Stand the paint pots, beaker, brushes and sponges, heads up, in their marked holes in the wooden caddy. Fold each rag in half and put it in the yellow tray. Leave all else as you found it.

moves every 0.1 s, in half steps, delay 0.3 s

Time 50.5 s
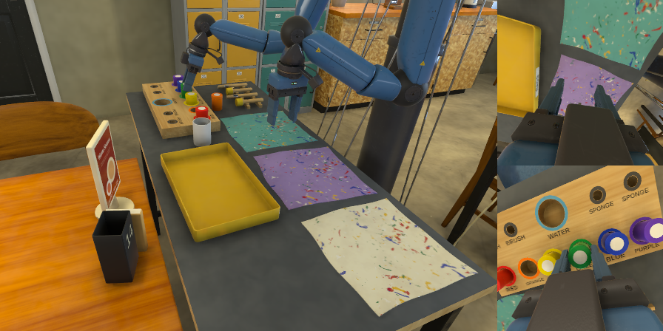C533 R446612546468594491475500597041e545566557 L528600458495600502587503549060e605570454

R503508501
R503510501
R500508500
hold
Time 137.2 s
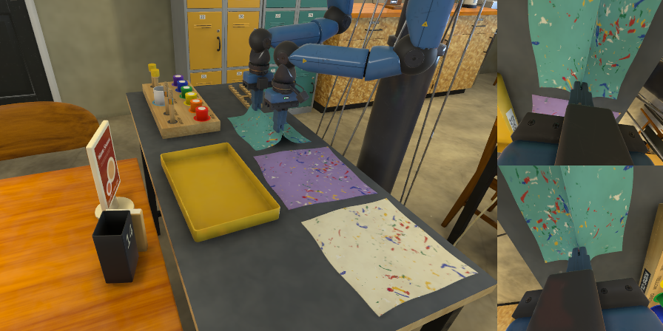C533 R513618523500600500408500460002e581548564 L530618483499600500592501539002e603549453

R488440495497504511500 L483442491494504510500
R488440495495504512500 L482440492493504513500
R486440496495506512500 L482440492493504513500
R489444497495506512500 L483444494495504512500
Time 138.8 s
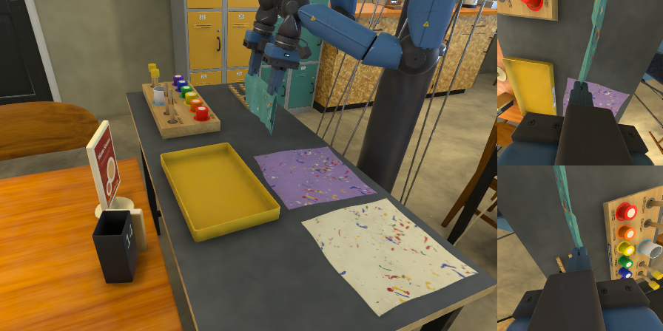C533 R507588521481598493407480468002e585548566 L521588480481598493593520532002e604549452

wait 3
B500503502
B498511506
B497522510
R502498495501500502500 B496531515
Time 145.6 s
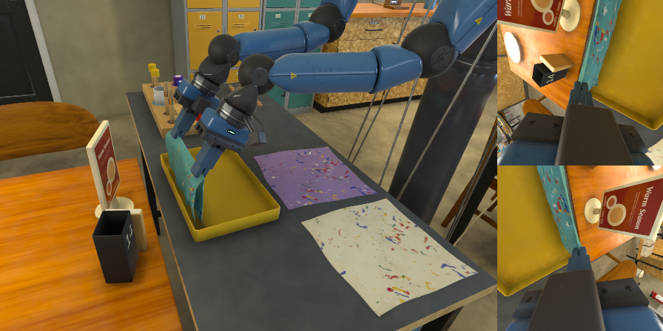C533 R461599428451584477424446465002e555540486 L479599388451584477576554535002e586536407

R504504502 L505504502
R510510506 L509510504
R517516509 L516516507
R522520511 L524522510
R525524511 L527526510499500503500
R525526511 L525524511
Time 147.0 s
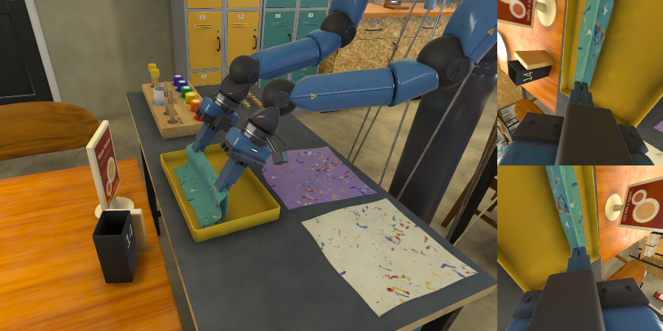C533 R473612433451584477424446465002e564544492 L491612394451584477576554535002e597542409

R526522513 L527524512
R527524512 L527524512
R526522513 L527522510
R525520511 L525520511
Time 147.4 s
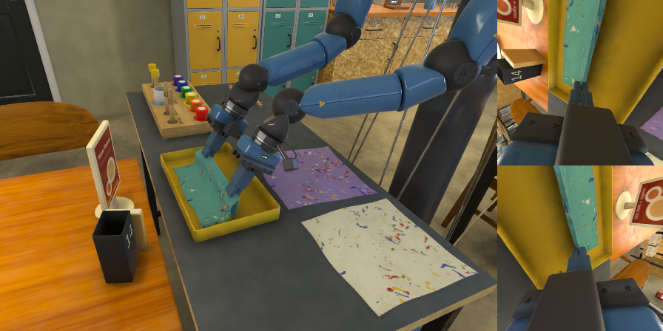C533 R479618436451584477424446465002e569546495 L497618396450584477576554535002e602543410

R518516508 L520516507
R513512507 L514512504
R507506505 L506506503
hold
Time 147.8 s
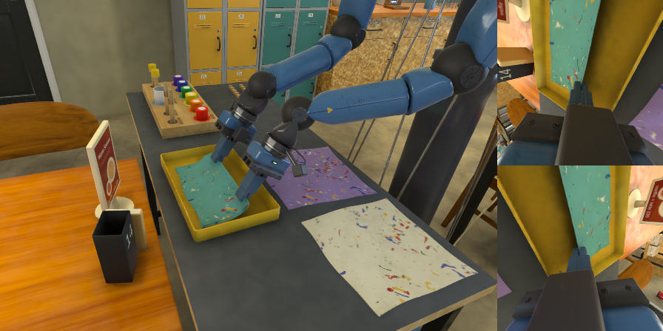C533 R484623438451584477424446465002e573547497 L503623399451584477576554535002e606545411

hold
hold
R500498500500500500518 L500498500500500500518
hold
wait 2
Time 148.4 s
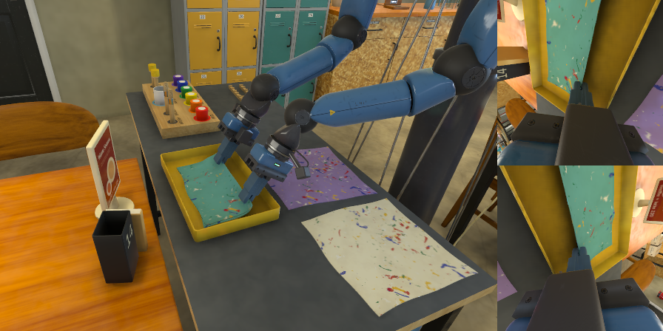C533 R486624439451584477424446465002e574547498 L504624399451584477576554535002e607545411

R500500500
L500500500
R503496501 L503496501
R506486503 L506486503
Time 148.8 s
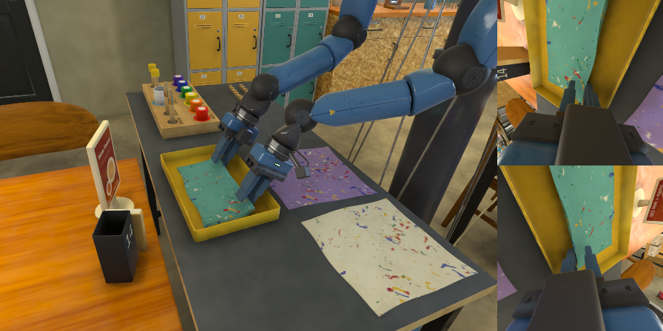C533 R486624439451584477424446465020e574547498 L504624399451584477576554535020e607545411

R513478507 L513478507
R519470510 L521470509
R524464510 L522464511
R524462510 L522462511
R525464511 L525464511
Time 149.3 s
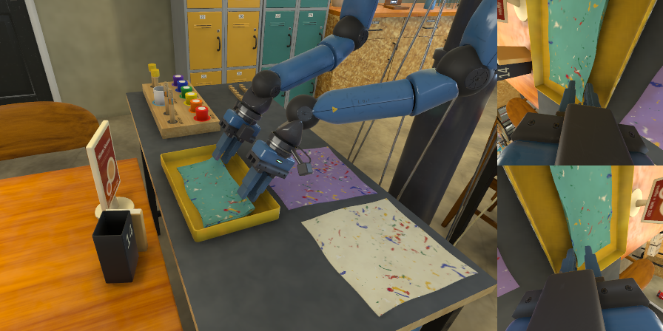C533 R487621440451584477424446465020e576548500 L505621400451584477576554535020e610546411

R528470514501500497500 L528470514501500497500
R539476517504500491500 L539476517504500491500
R552482523506500485500 L553482525507500484500
R570490530510500481536 L568490531510500481536
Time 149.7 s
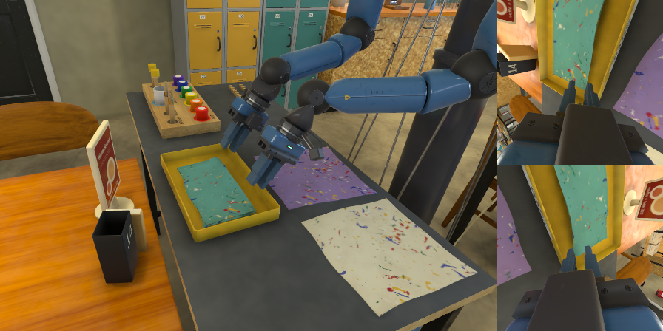C533 R492613442451584477424446465020e583548505 L511613403450584477576555535020e618548411

R586498534511502475500 L583498533511502475500
R595512534511504471500 L589510532511504471500
R597528530512506468500 L588526526512506468500
R595536526515508469500 L585536521514508467500
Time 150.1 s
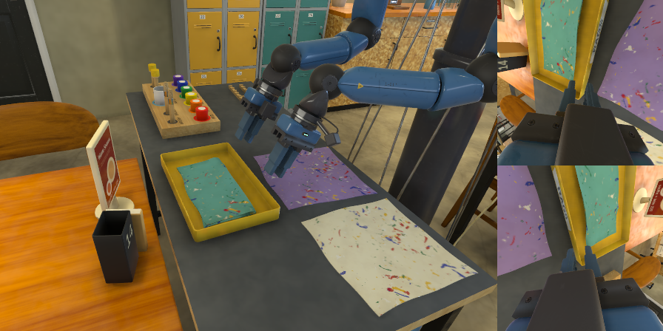C533 R504609447460590481419455462020e589549510 L522609408459589482581545537020e625548411

R592538521513508470500 L581538516513508470500
R582534518512508473500 L572536514510506473500
R569530516510506476500 L560530512510506476500
R551522513506504483500 L544522509508504482500
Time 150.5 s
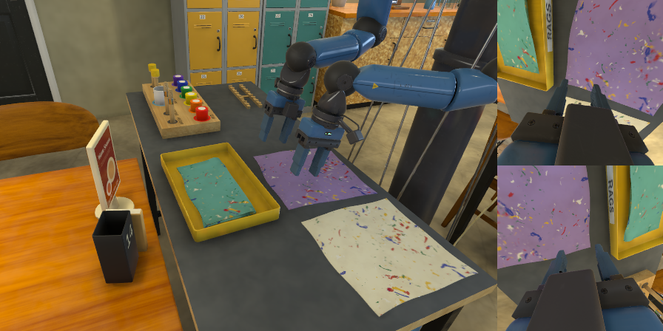C533 R525614454480598491410478463056e594548515 L542613414480598491591522536053e632549410

R534514508505504488500 L527512508505502488500
R518508504 L516508505502502495500
R505502502501500497500
hold
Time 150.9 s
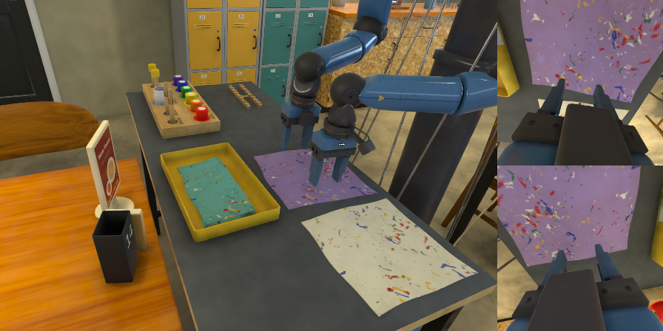C533 R540620458497600499406496467056e595548517 L555620416497600499594503533056e635549410

hold
R500500500
R500504500 L500502500
R500510500 L500508500
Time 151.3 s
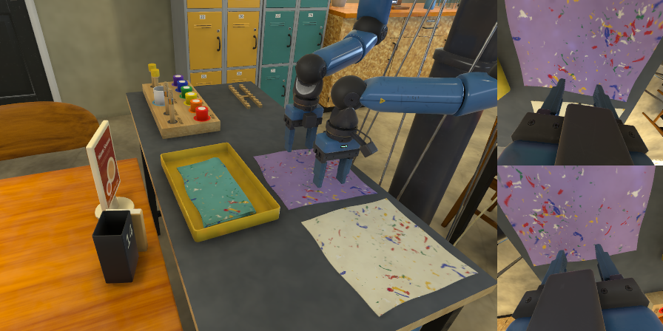C533 R543621458499600500405500467056e595548517 L557621417499600500595501532056e636549410

R499516498 L499516498
R499524498 L499524498
R500526500 L500526500
R501520502 L498520501
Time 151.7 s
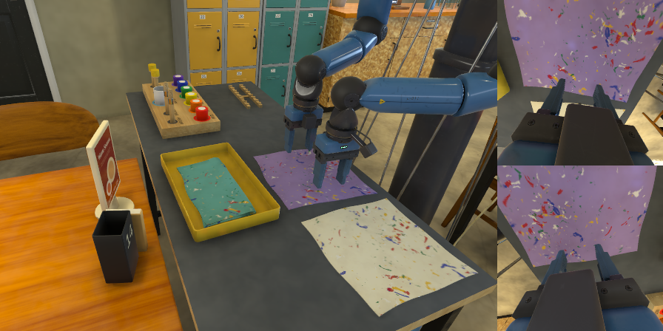C533 R543622458500600500405500467056e595548517 L557622417499600500595501533056e636549410

R500512500 L498512501
hold
L502500499
hold
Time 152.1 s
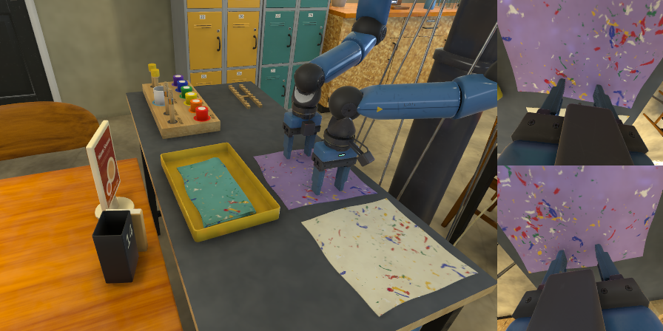C533 R543627458500600500405500467056e594548516 L557627417499600500595501533056e634549410

hold
R500500500 L500500500
R500504500 L500504500
R500506500 L500506500
R500504500 L500504500
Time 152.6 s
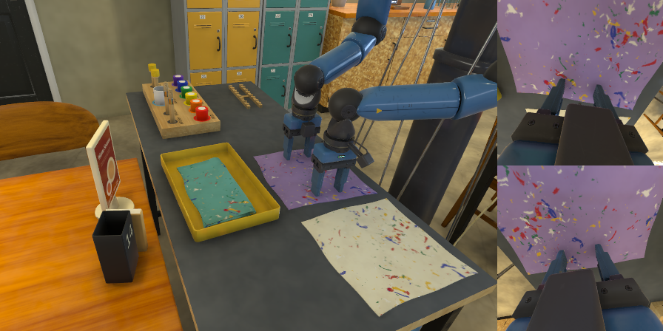C533 R543628458499600500405500467056e594548516 L557628417499600500595501533056e634549410

R500506500 L500506500
hold
R500506500499500498493 L500506500502500499493
R500504500
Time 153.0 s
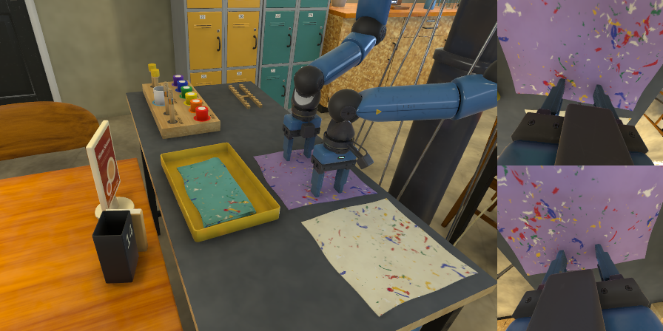C533 R543628458500600500405500467056e594548516 L557629417500600500595501533056e634549410

R500504500500500500493 L500506500500500500493
R500506500500500500493
L500504500
R500504500500500500493 L500504500500500500493
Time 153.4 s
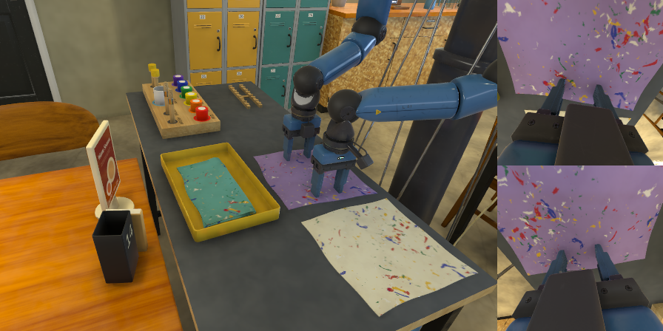C533 R543628458500600500405500467050e594548515 L557629417500600500595500533056e633549410

L500506500
R500506500500500500493 L500506500500500500493
hold
R500504500500500500493 L500506500500500500493
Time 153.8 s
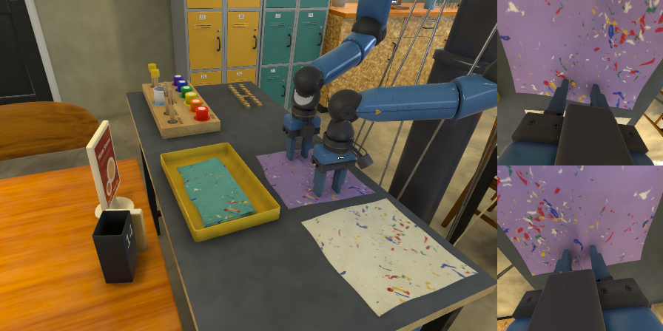C533 R543628458500600500405500468037e594548515 L557629417500600500595500533043e633549410

hold
R498506501500500500493 L500506500502500499493
hold
R500506500500500500493 L500506500500500500493
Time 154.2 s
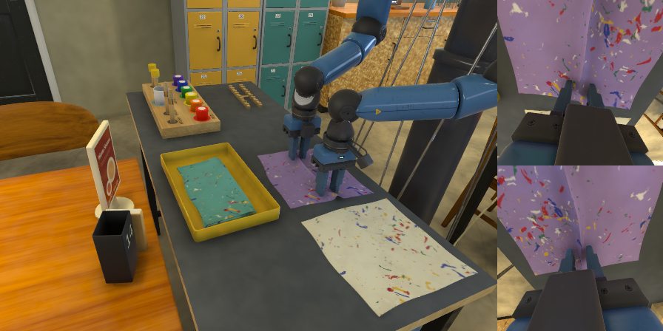C533 R543628458500600500405500468024e594548515 L557629417500600500595500532031e633549410

hold
R498504501500500500496 L500506500500500500493
hold
R500506500500500500497 L502504499500500500495
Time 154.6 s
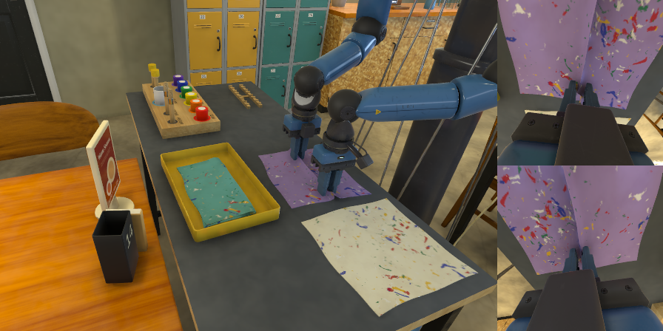C533 R543629458500600500405500468012e594548515 L557629417500600500595500533018e633549410

hold
R501506502 L499506498500500500497
hold
R501506502499500498497
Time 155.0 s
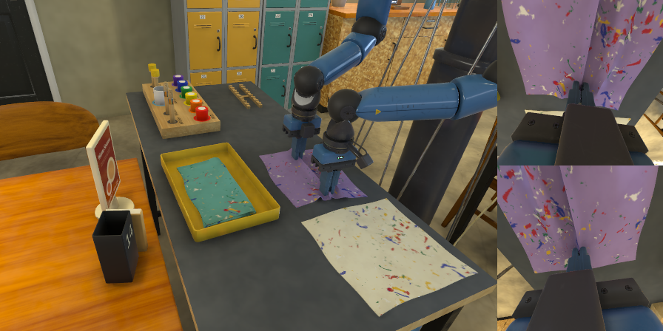C533 R543629458499600500405499468003e594548515 L557629417500600500595500533005e634549410

hold
hold
hold
hold
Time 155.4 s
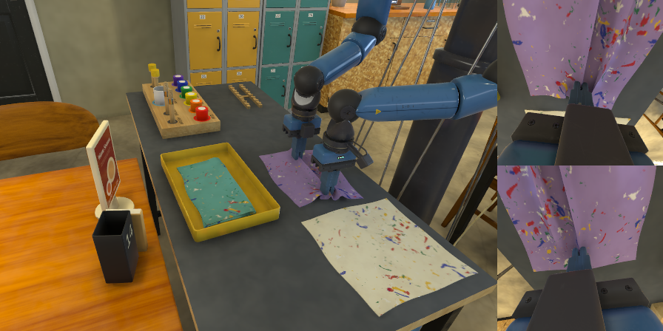C533 R543629458500600499405499468002e594548516 L557629417500600500594500533002e633549410

R501496502 L501498497
R501486502502500499500 L501486497
R501470502 L502468499
R501456502 L502454499
R499448503501500502500 L500450500
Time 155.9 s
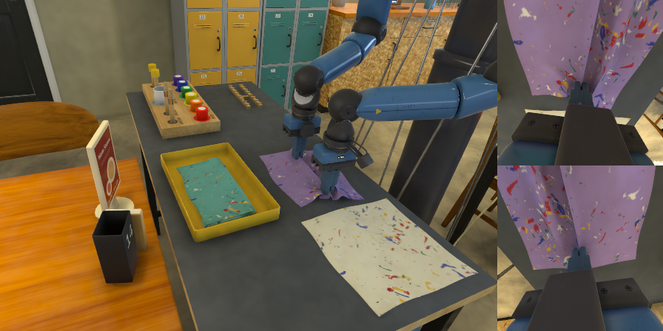C533 R543628458500600499405500468002e594548516 L557628417500600500595500533002e634549410

R498448501 L499448498
R495448498500498504500 L495448496499500503500
R486448496499498507500 L493448495498498505500
R481446495498496508500 L487444493495498507500
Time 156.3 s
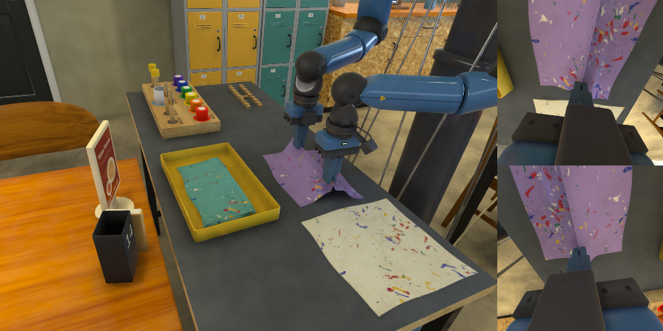C533 R543618458499600500405499468002e595548517 L557618417499600500595501533002e636549410

R477442492497496511500 L483442491493496511500
R473440490495496516500 L481442490493496516500
R471442489494496517500 L478442489494496517500
R472448491495496516500 L478446489493494516500
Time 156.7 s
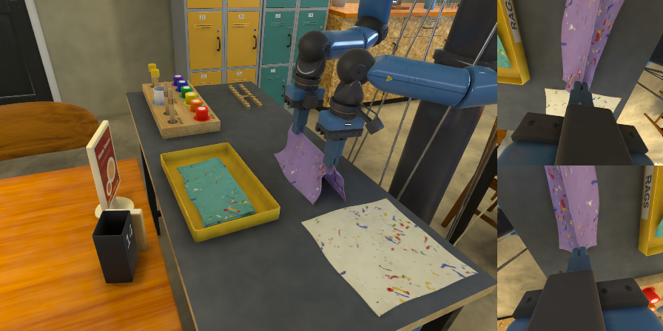C533 R540606457494600498406494466002e596548518 L554605416494600498594506534002e637549410

R474452491494496515500 L481452490493494513500
R480464493497496511500 L484464493494498510500
R486478496499498507500 L491478496497498506500
R492490498 L495490496
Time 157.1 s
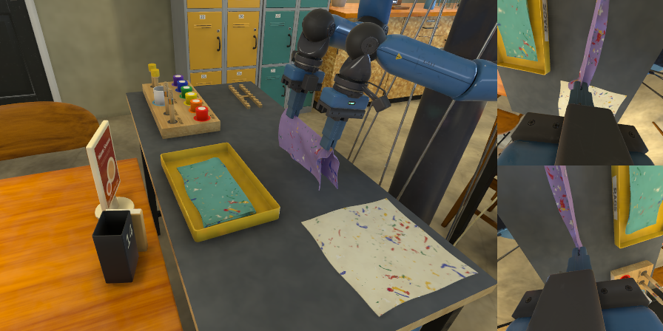C533 R534593454482598493409481463002e596548518 L550593414482598493591519537002e638548409

R497498499499500503500
R498500501 L499500498498500501500
hold
hold
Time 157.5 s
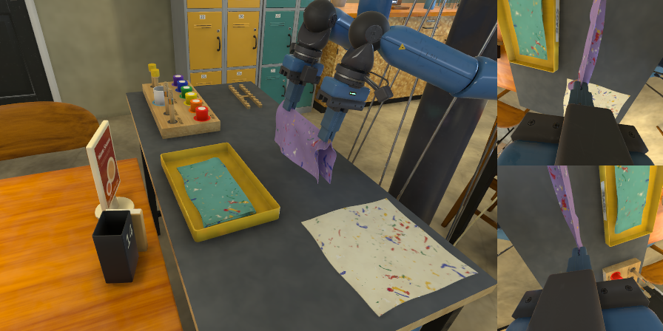C533 R531589453478597491410477462002e595548517 L548589413478597491590523537002e638548409

hold
hold
hold
hold
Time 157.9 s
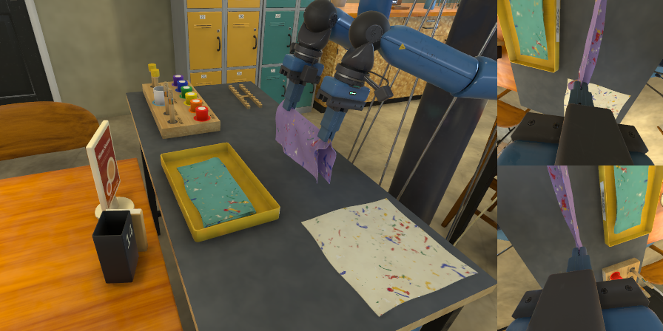C533 R531589453478597491411476462002e596548518 L548589413478597491590524537002e638548409

hold
hold
hold
hold
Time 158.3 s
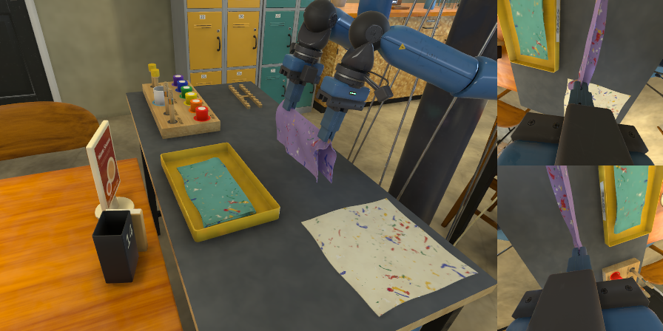C533 R531589453478597491411476462002e596548518 L548589413478597491590524537002e638548409

hold
hold
hold
hold
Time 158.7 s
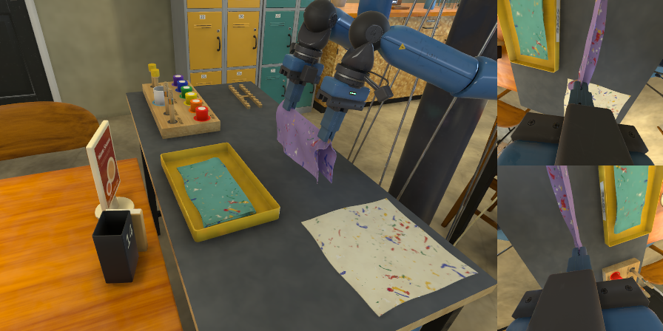C533 R531589453478597491411476462002e596548518 L548589413478597491590524537002e638548409

hold
hold
hold
hold
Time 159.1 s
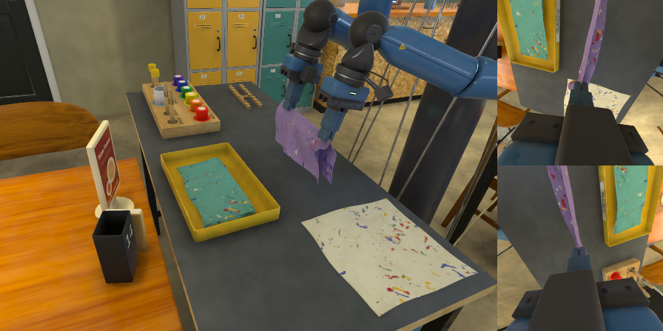C533 R531589453478597491411476462002e596548518 L548589413478597491590524537002e638548409

hold
hold
R493500499 L494502497
R484500495501500502500 L485502494499500503500
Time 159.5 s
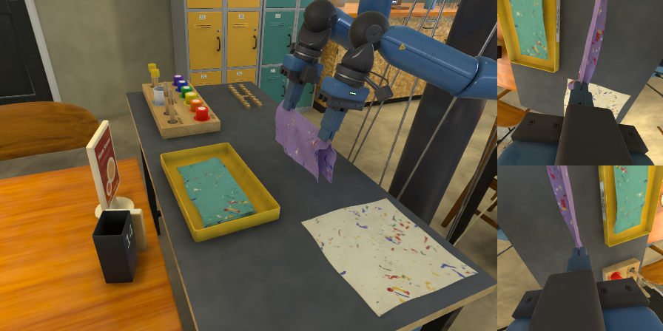C533 R531589453478597491411476462002e596548518 L548589413478597491590524537002e638548409

R473502492500500504500 L474500491498500504500
R462502489498500505500 L465500490498498504500
R448500486497498506500 L451500486497498506500
R437500483496498509500 L440500483496498509500
R428500479495498512500 L431500479494498510500
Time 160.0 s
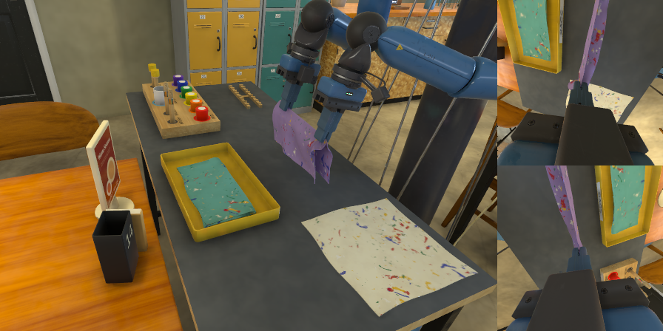C533 R528589452477597491411475462002e594548516 L545589412476597490589526537002e636549410

R422498475495498512500 L423500477494498510500
R416498474495498512500 L420500476495498512500
R416500474495498512500 L420500476495498512500
R422500475495500512500 L423500474495498512500
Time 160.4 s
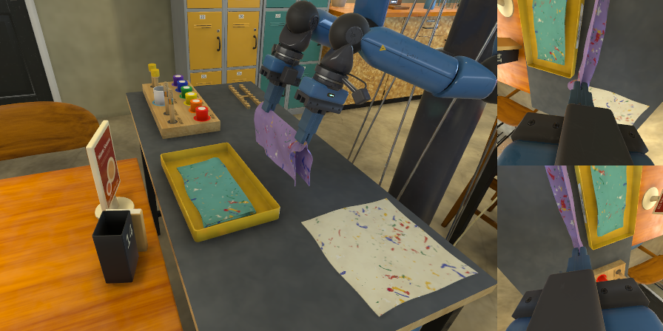C533 R515589449471595487413468462002e589549510 L532589409471595488587532538002e627549410

R429502476497500511500 L429502476494498510500
R435502475496500509500 L436502476494498510500
R440502474496500509500 L438502475496500509500
R441504476496498509500 L440504474496500509500
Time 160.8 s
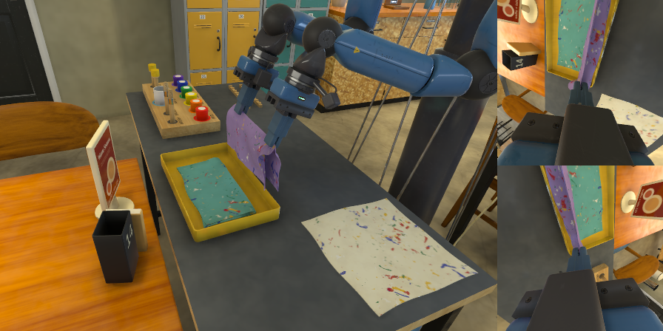C533 R497589443464592484416460462002e580548502 L515589403464592484584540538002e615547411

R442504475496498509500 L441506473496500509500
R441506473496500509500 L441506473496500509500
R443506472496502509500 L441506473496500509500
R447508475495500507500 L447508475495500507500
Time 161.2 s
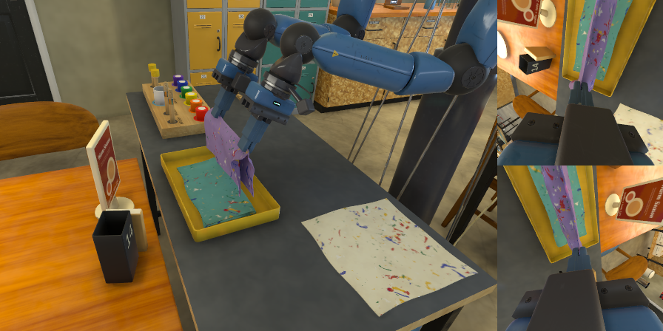C533 R483590437458589481419454463002e571546496 L501589398458589481581546537002e605545410

R453510478497500506500 L453512478497500506500
R462514482498500505500 L462514482498500505500
R472518486 L472518486
R476520490499500503500 L476522490499500503500
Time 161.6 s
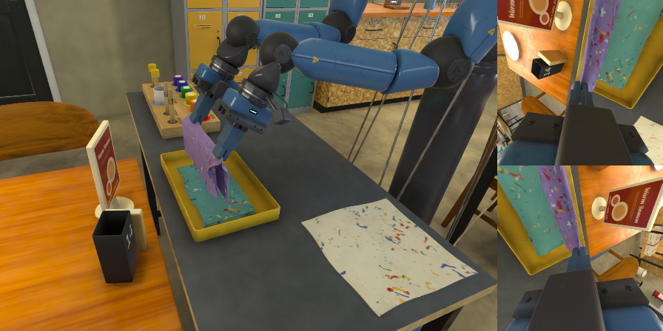C533 R470591432453586478422448464002e563544491 L488591392453586478578552535002e596541409

R482522492 L479522491
R487518493 L486518492
R491512496 L491512496
R495506498 L497506499
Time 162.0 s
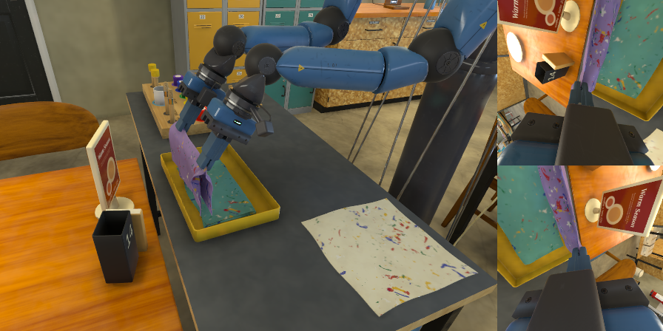C533 R463595428451584478424446464002e557541487 L481595389451584477576554535002e590538407

hold
hold
hold
hold
